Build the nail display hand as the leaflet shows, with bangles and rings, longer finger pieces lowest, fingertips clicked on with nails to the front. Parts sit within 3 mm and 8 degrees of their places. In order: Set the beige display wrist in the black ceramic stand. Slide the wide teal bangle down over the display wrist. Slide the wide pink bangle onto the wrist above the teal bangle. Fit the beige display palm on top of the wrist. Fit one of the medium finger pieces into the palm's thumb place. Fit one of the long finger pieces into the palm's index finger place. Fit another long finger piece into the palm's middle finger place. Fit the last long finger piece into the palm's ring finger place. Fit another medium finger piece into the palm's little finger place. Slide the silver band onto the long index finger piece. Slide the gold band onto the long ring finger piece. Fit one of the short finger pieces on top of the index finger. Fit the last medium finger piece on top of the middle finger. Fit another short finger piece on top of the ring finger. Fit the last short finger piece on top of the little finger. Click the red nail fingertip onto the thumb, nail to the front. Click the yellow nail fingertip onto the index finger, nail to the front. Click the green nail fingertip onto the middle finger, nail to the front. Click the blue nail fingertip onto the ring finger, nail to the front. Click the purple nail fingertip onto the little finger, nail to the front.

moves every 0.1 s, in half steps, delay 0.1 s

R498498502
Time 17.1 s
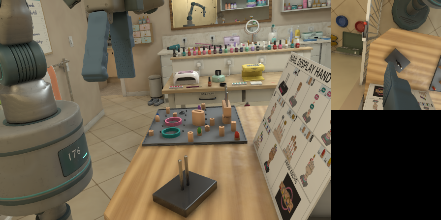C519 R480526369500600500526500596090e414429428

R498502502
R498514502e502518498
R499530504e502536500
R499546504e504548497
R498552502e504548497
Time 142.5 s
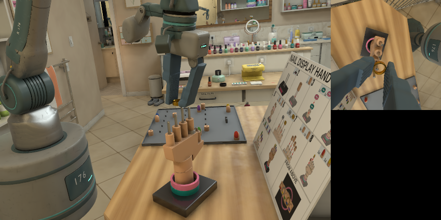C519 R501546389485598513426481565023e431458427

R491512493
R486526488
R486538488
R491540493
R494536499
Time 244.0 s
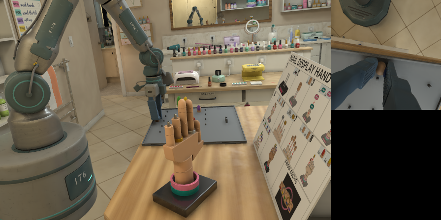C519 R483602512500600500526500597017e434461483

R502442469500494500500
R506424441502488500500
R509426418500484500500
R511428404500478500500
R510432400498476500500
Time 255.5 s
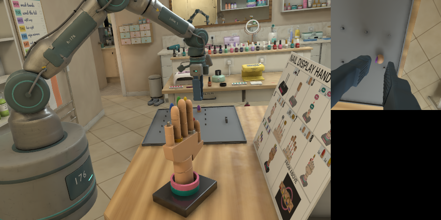C519 R529589531500600500526500596029e455481491

R498498498
R499506496
R499518494
R499534494
R497544496
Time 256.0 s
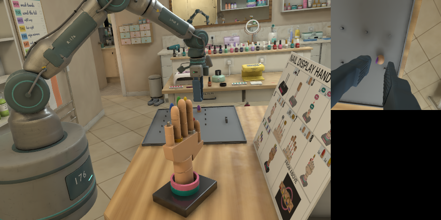C519 R529591530500600500526500596029e455481491

R495544497
R496536499
R498524498
R497514496
R497504494
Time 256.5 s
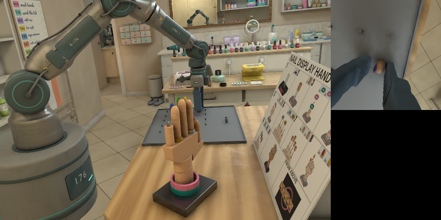C519 R529601530499600500526500596029e458486492

hold
hold
hold
R498498498500498498471
hold
R498496498500500500500
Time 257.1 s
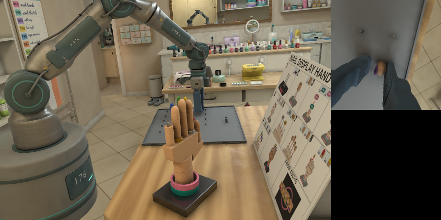C519 R529602530500600500526500597029e459486492

hold
hold
hold
hold
hold
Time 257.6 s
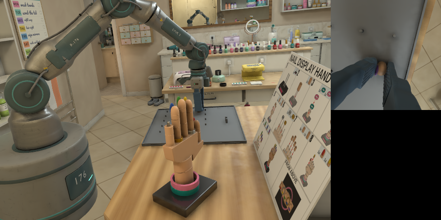C519 R529602530500600500526500597018e459486492

hold
hold
R495468493500504500500
R493438481500508498500
R487418453500516498500
R482422426500524500500
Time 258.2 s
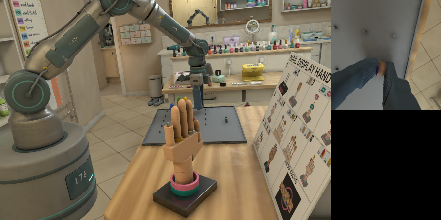C519 R529597528500600500528500596017e456482490

R479428408500530500500
R478434402500532500500
R478438400498534500500
R478442400498536500500
R478444400498538500500
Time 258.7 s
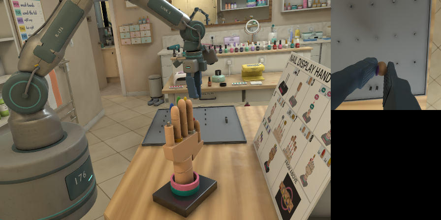C519 R524579506501600500552499586017e446467476

R476446400498538498500
R476448402498540498500
R477452404498540498500
R479454406498540500500
R481456408498538500500
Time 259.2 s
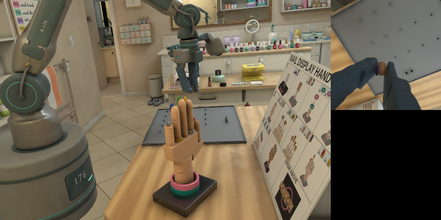C519 R519566482503600499578498563017e435457464

R481458408498538498500
R479458408498540498500
R479458408498540498500
R479460408498540498500
R479462408498538498500
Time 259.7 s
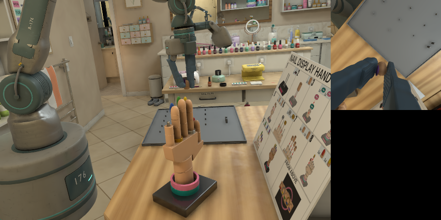C519 R514556458503600498595497532017e426452455

R479464408500538498500
R479464408500538498500
R479464406500540498500
R479464404498540498500
R478466400498540498500
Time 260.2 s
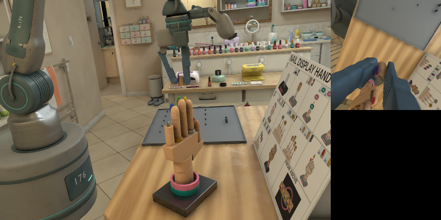C519 R509547435504600498600496498017e419449448

R478468398500538498500
R477470396500538498500
R477472392500538498500
R476474388498538498500
R474480387498536498500
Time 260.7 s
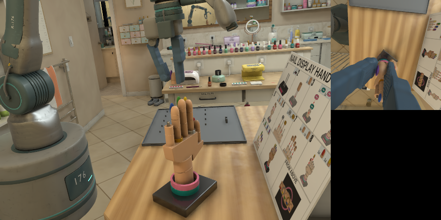C519 R504540409505600497593494464017e415449442

R474490388498534498500
R477508392500530498500
R478530402500528498500
R485548433498520498500
R492554471498512498500
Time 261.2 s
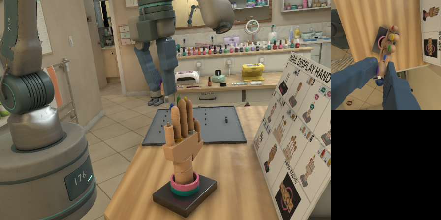C519 R498540381506600496579493439017e418451433

R497536496
hold
hold
hold
hold
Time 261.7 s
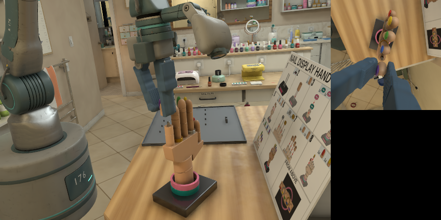C519 R497548376506600495575492435017e419452430

hold
R501498506
hold
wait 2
R501506508502502502500
R504514512503502506500
